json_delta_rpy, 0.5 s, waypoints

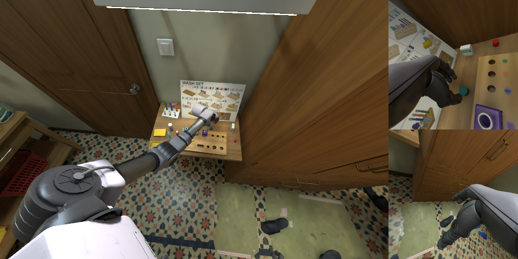R 270 -330 84, 0 0 -100, 100 0 0, 96, tips 15 -12 123, 26 105 124, 5 106 125, -16 106 122, -40 102 103. L 652 317 72, -1 0 -100, -97 22 1, 38, tips 15 -20 124, 23 -73 125, 5 -73 125, -11 -40 66, -27 -38 60. Base. Head 45 60. Camera 207 47 856, 35 36 -87, 71 -70 0

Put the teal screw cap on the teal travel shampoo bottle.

{"right": {"position": {"x": -0.5, "y": 0.0, "z": -0.1}, "rotation": {"roll": 0.0, "pitch": 0.1, "yaw": 0.0}, "thumb": {"thumb_x": 0.0, "thumb_y": 0.1, "thumb_z": 0.0}, "index": {"index_x": 0.0, "index_y": -0.1, "index_z": 0.0}, "ring": {"ring_x": 0.0, "ring_y": -0.1, "ring_z": 0.0}}, "left": {"position": {"x": 2.0, "y": -2.1, "z": -46.0}, "rotation": {"roll": 0.0, "pitch": -0.8, "yaw": -7.4}, "thumb": {"thumb_x": 0.1, "thumb_y": 0.1, "thumb_z": 0.0}, "index": {"index_x": 0.1, "index_y": 0.1, "index_z": 0.0}, "middle": {"middle_x": 0.0, "middle_y": -0.1, "middle_z": 0.0}, "ring": {"ring_x": 0.0, "ring_y": 0.0, "ring_z": 0.4}, "little": {"little_x": 0.0, "little_y": 0.1, "little_z": 0.5}}, "base": {"forward": 0.0, "left": -0.2, "turn_left": 0.0}}
